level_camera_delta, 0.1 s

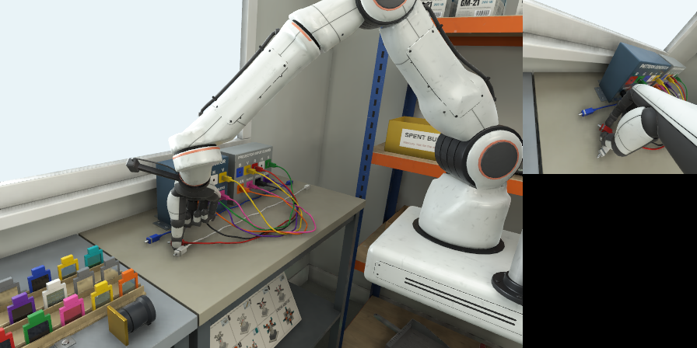R -176 407 745, -14 99 -2, -5 1 100, 5, tips 22 48 176, 22 85 177, 9 62 105, -14 57 94, -30 56 85. Base. Camera 427, 2 30 95, 100 -6 0

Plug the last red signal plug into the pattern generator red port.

R501502500500500500495t501514497i501488497m500499496r500500497l501500497 B500500500
